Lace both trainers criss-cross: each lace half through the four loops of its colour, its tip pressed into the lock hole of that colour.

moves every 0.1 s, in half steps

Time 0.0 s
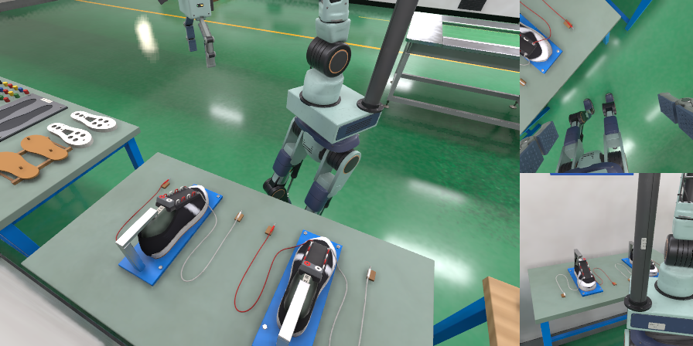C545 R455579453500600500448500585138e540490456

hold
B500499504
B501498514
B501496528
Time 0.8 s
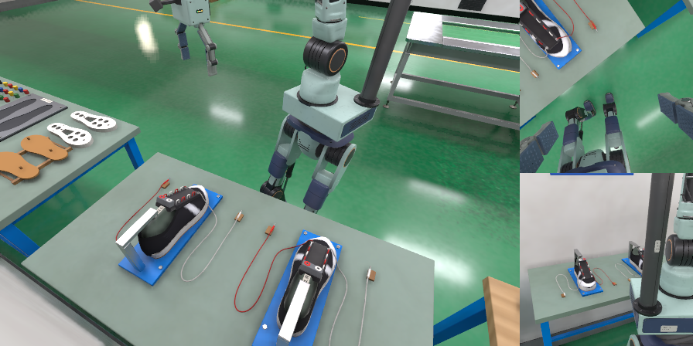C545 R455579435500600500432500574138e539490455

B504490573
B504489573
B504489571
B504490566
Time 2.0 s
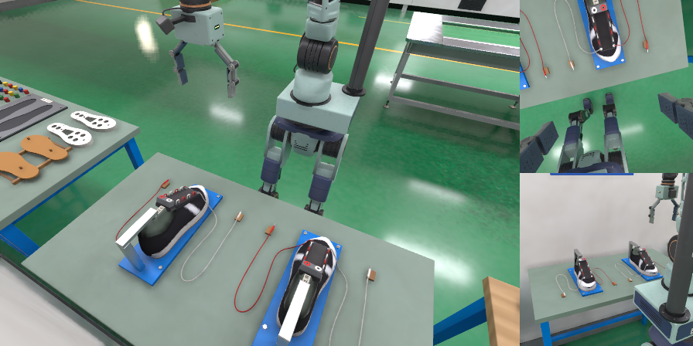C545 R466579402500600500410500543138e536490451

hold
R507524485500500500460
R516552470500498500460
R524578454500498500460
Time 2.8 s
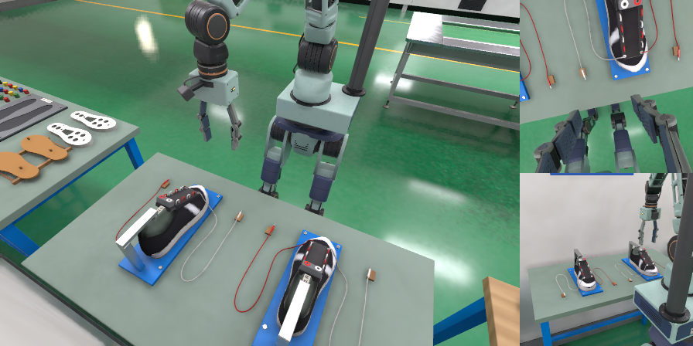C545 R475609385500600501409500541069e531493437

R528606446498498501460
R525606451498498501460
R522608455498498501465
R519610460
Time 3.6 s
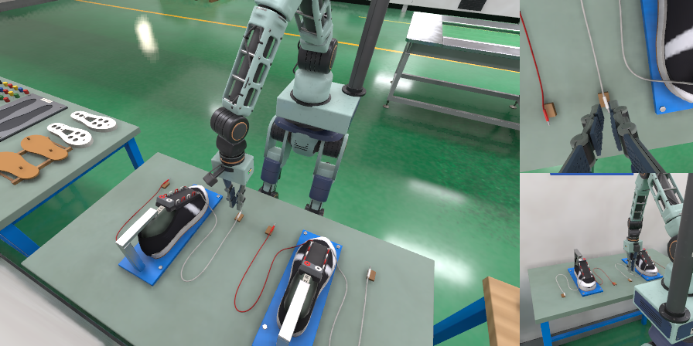C545 R484655368500600500408500538012e520513406

R506542488
R502518496498498501500
hold
R500500500500500500500
hold
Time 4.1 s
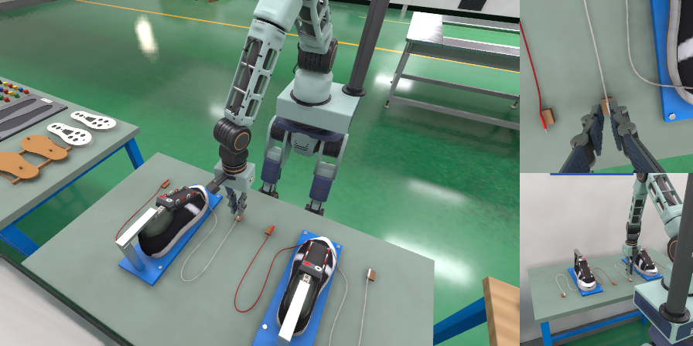C545 R484659367500600500407500538012e518517403

R500500500500500500504
R499504498
R499508498
R499510498500498500500
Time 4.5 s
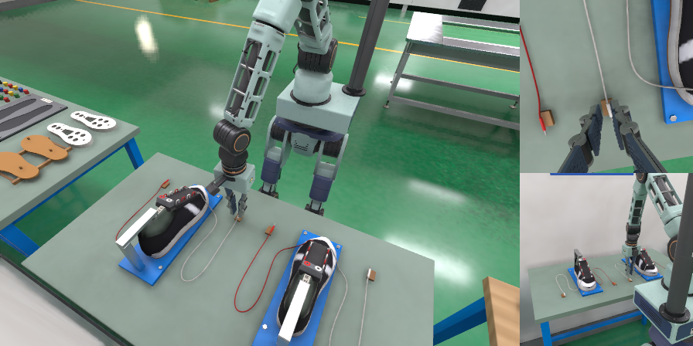C545 R484660366500600500407500538016e518518402

R499510498
R498510497
R498510497
R499510498500498500500
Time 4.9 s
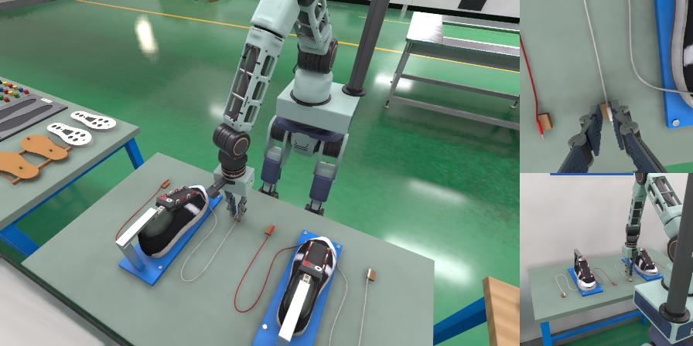C545 R483662366500600500407500537016e517519401

R499508498
R499510498
R500510500
R498510501
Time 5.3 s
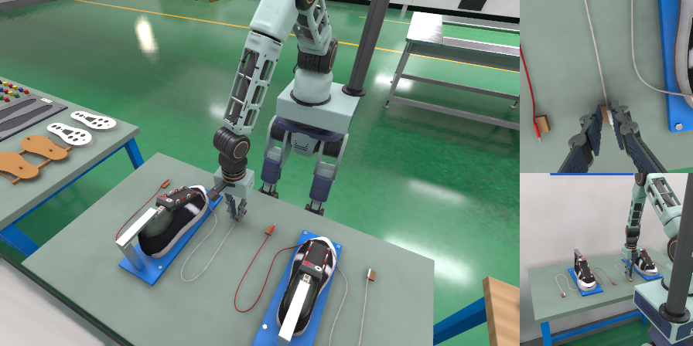C545 R483665366500600500407500536016e516521400

R498510501
R500510500
R500510500
R500510500
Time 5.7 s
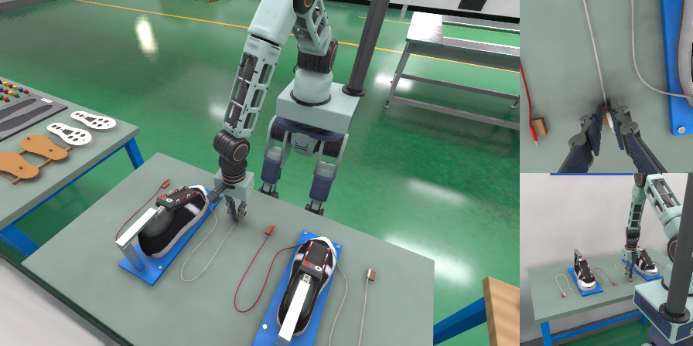C545 R483667366500600500407500536016e515522399

R500510500
R500510500
R500500500
hold
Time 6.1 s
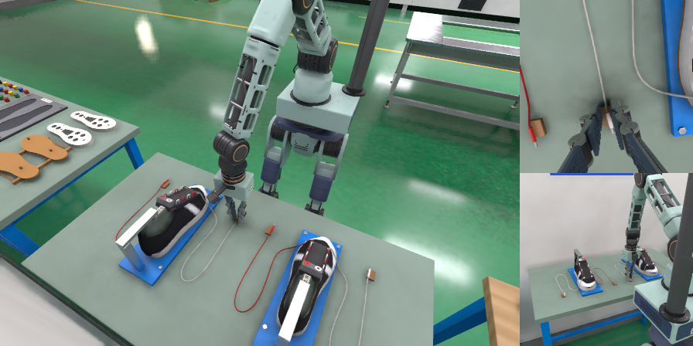C545 R483667366500600500407500536016e515523399

hold
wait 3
R502502499
R500504500500500500484
hold
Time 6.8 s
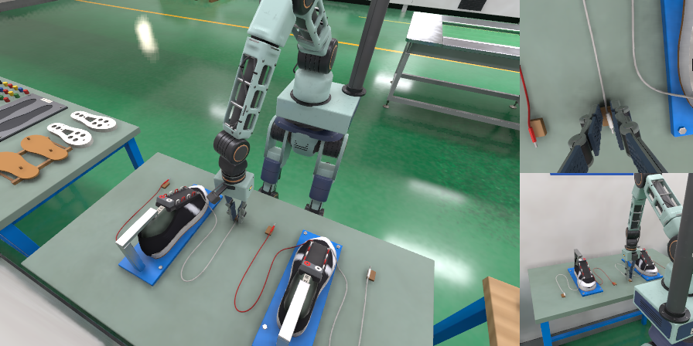C545 R483667366500600500407500536016e515523399

hold
hold
hold
hold
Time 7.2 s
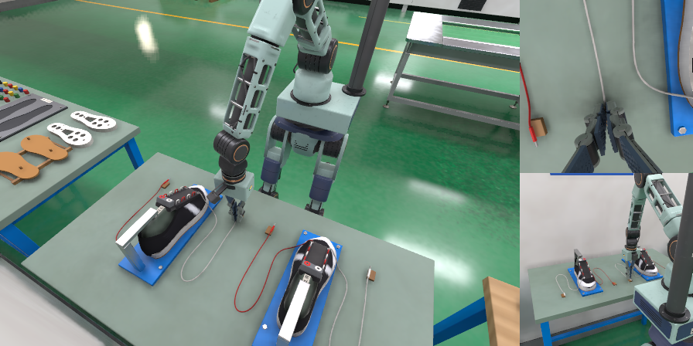C545 R483667366500600500407500536000e515523399

hold
hold
hold
R502506499
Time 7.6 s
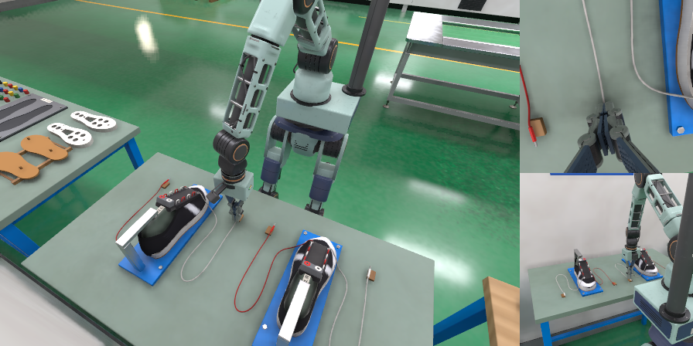C545 R483667366500600500407500536000e515523399

R502504499500500500510
R502504499500500500506
hold
R502504499
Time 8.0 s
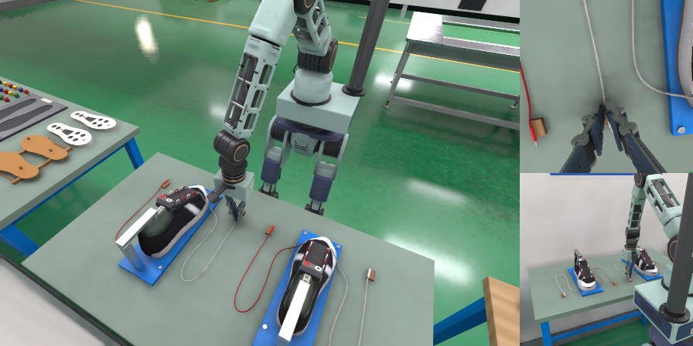C545 R483667366500600500407500536011e515523399

R500502500
R502494499
R502484499
R503478501
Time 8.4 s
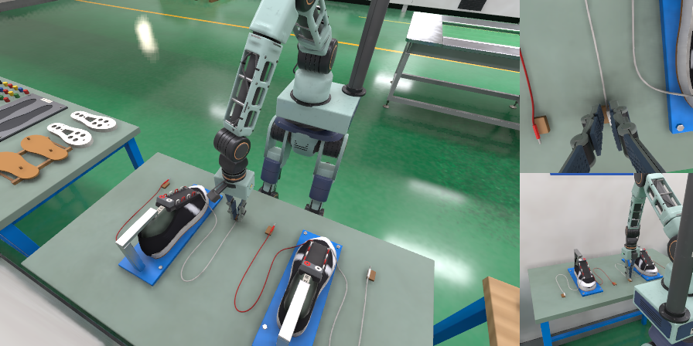C545 R484665365500600500407500536012e516521400

R501480502
R500488500
hold
hold
hold
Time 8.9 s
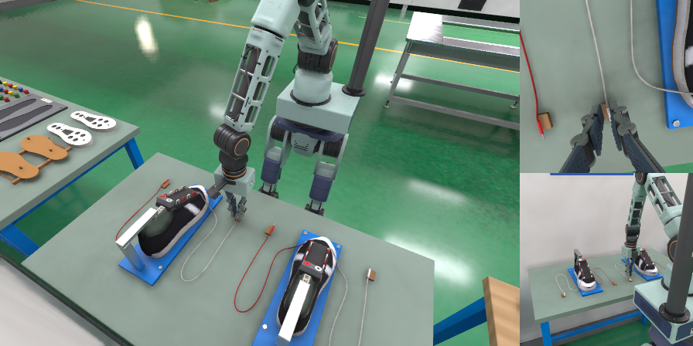C545 R484662366500600500407500536012e517519401

R499506498
R499510498500498500500
R500512500
R500510500
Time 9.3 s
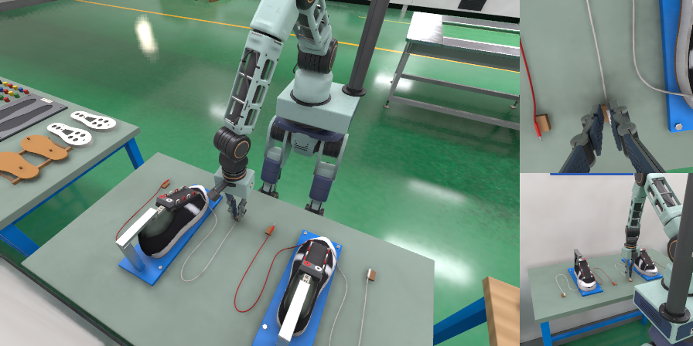C545 R484664366500600500406500535012e516521400

R500510500
R499510498500498500500
R498510501
R498510501
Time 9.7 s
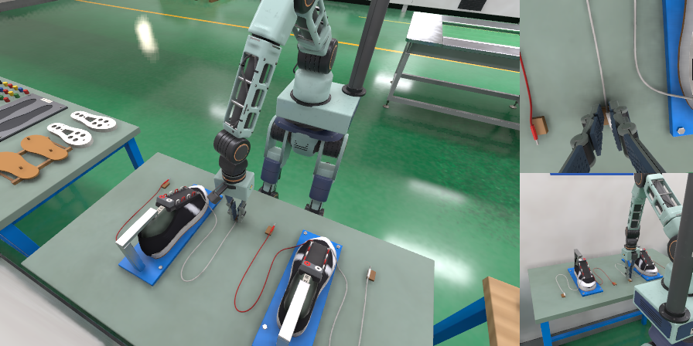C545 R483667366500600500406500534012e515522400

R500512500
R502512499
R500500500
hold
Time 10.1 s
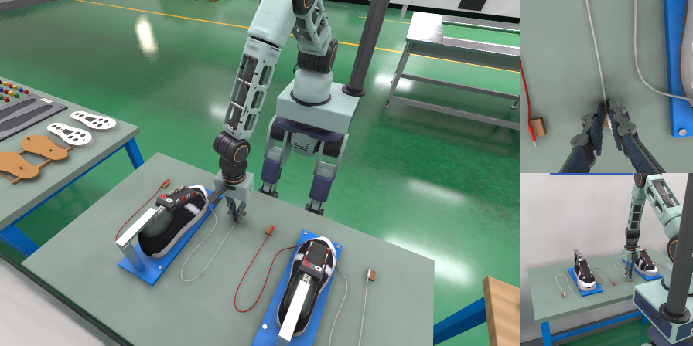C545 R483667365500600500406500534012e515523399

hold
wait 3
R502502499
R502504499500500500488
hold
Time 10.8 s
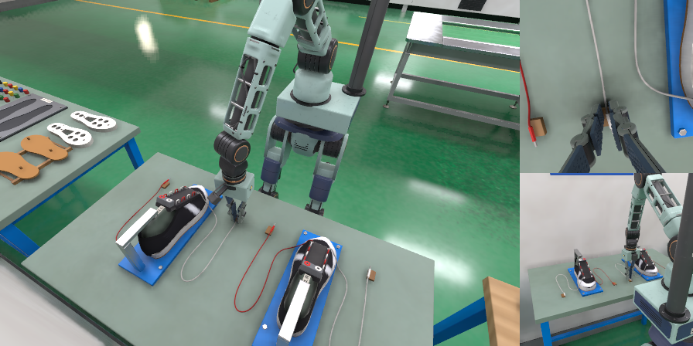C545 R483667365500600500406500534011e515523399

hold
hold
hold
hold
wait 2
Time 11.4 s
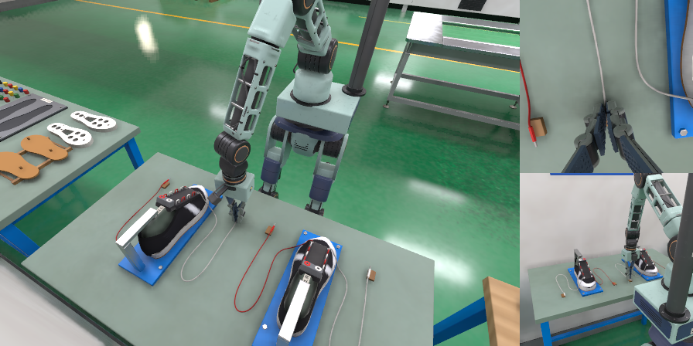C545 R484668365500600500406500534005e515523399

R498480501
R497458502498494501500
R490446510492474503500
R481450518487454506500
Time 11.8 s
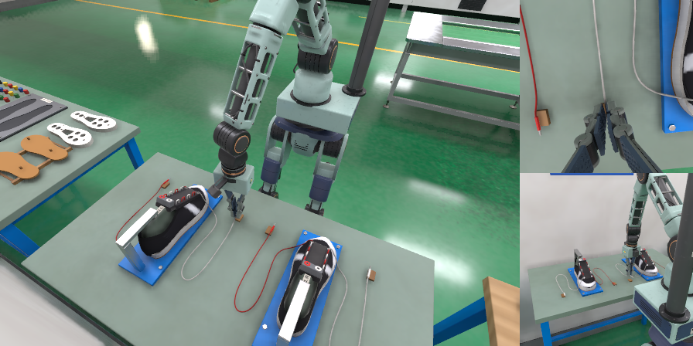C545 R483660366498600498403499526005e516517404

R475460520484442509500
R474470523484438509500
R474474523484438509500
R474474523482436510500
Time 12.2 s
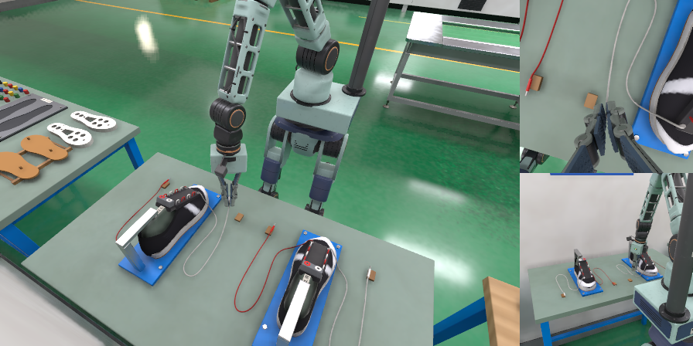C545 R477653371496599484402492481005e507509420

R474474523482434510500
R474472523482434510500
R473474521482436510500
R472476522481436508500
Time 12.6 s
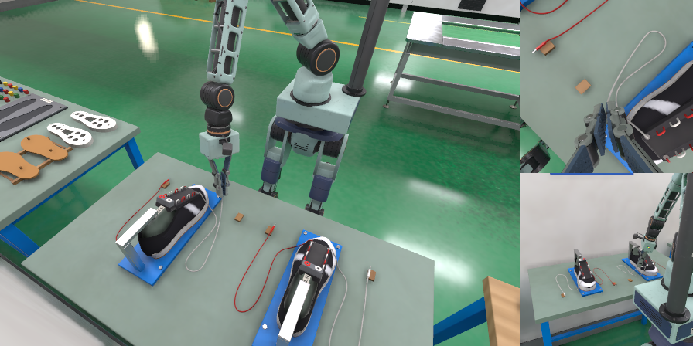C545 R471647376499595470424480438005e495508441

R464478522480436509500
R455478519479438512500
R446484513479444512500e446550594
R440492508481450511500e447558578
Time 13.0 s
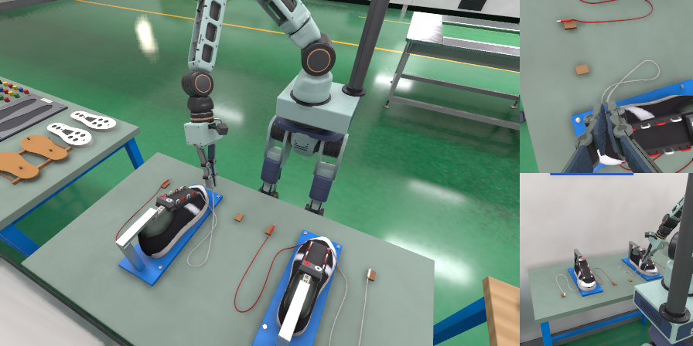C545 R462642381509591458462464415005e482516464

R445500504485466510500e457554557
R454504500488480508500e471542535
R477504499e486522515
R493502500499498503500
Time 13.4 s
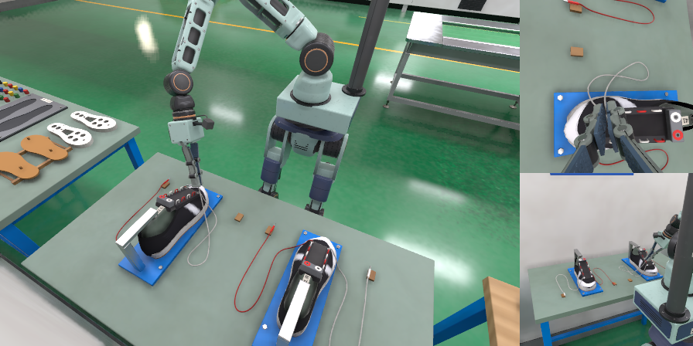C545 R453643381513587453480456413005e475525473

hold
hold
hold
R494508499
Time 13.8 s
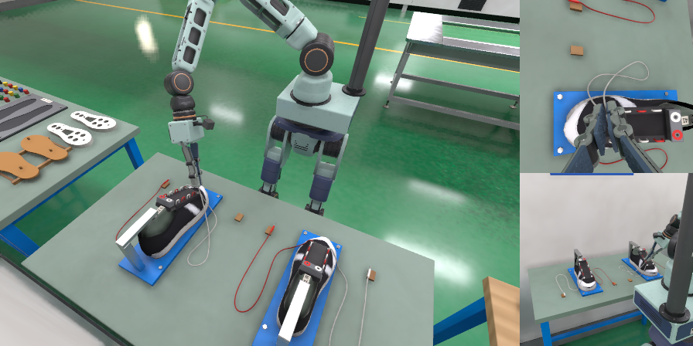C545 R452643381512588453480456412005e475525473

R487516499501502497500
R483518500501504497500
R480516499499506498500
R482510498499510498500
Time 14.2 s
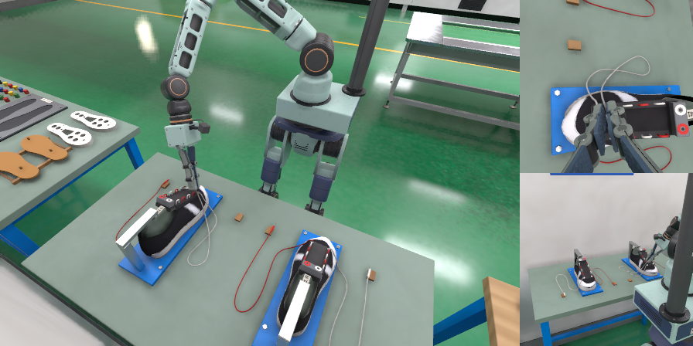C545 R449646381512587453477456413005e473528472

R480504499498514497500
R481504501499518498500
R482506503501520504500
R484506501503520508500
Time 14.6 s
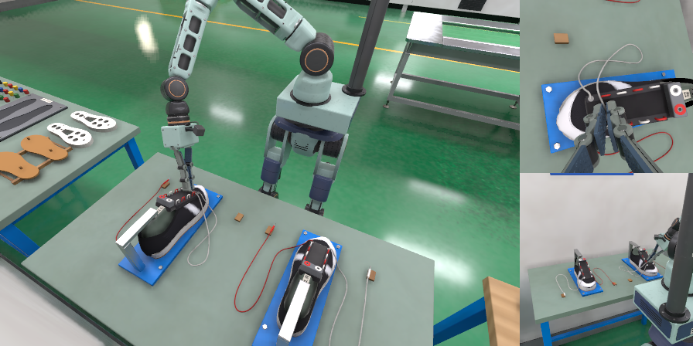C545 R445647381506587451466456417005e473528472

R484504501503520508500
hold
R496500501501504502510
R498500501500500500506
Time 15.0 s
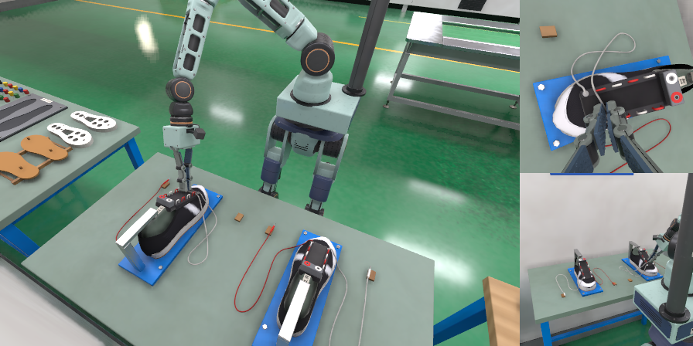C545 R443648381499588452460455420006e475524468

R498500501500500500500
hold
R500500500501500502500
R502492503503502505500
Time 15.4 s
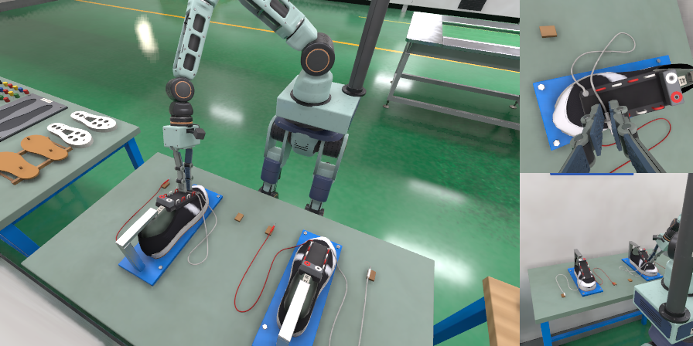C545 R443648381498588452460455420012e475524468

R506482508504506509500
R507478510507508514500
R504482512510510518500
R491494511509508516500
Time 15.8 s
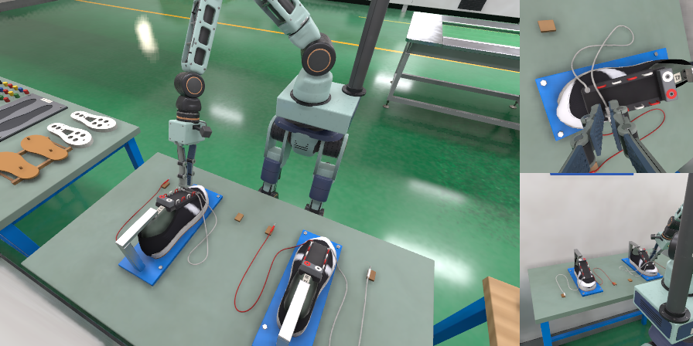C545 R444644383487589457460455420012e484514460

R482506513506508513500
R484508509505504507500
hold
R500500500501500502500
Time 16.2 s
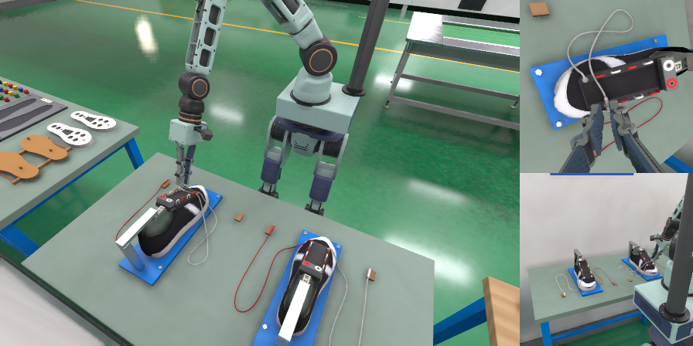C545 R441645385480590460460455420012e486512455

hold
hold
R481504504
R464510508
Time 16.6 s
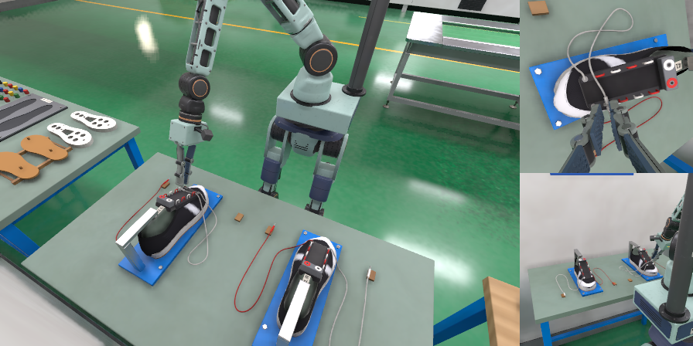C545 R441645385479589460460455420012e486513455

R467520501
R484524494
R500518490
R507506493
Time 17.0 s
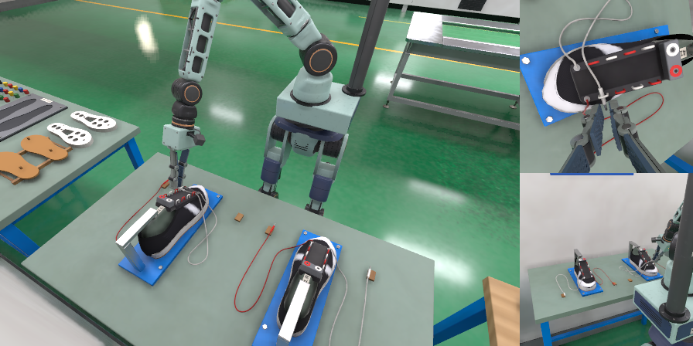C545 R435649385480590460460456420012e482517454

R505502497
R502500499500500500488
hold
hold
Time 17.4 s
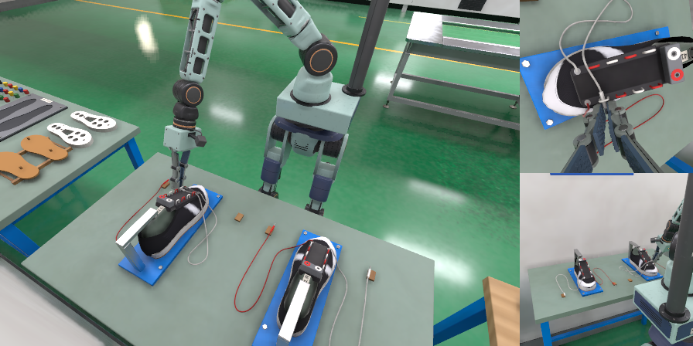C545 R436649384480590460460455420007e482517453

hold
hold
hold
R498500501
R486498507
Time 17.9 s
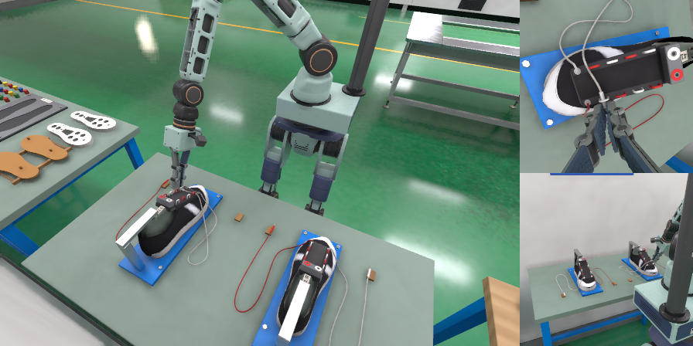C545 R436649384480590460460455420004e482517453

R475494517500502500500
R473486531501514494500
R478474542503530491500
R482460559505546487500
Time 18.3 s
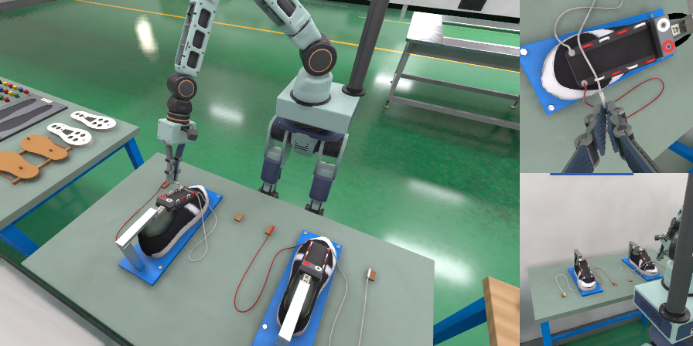C545 R430646390479591464450458425004e483515457

R484452572507556483500
R483448577508562480500
R481448579507564478500
R480448577507564478500
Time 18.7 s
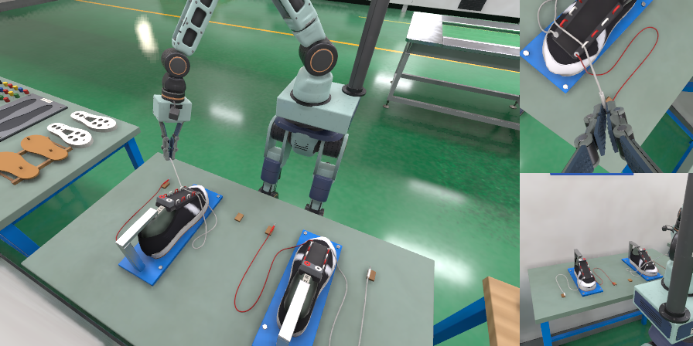C545 R427635407479595478416471454004e494506454

R480448577508564480500
R483448577508564480500
R484448575508564480500
R485452569507564478500
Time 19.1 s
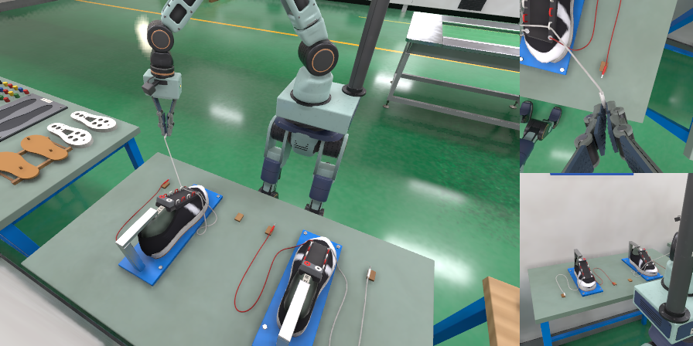C545 R423623424486599491401486500004e500502453

R488460557504562478500
R492474537499564481500
R497486514496564483500
R504500488493564486500
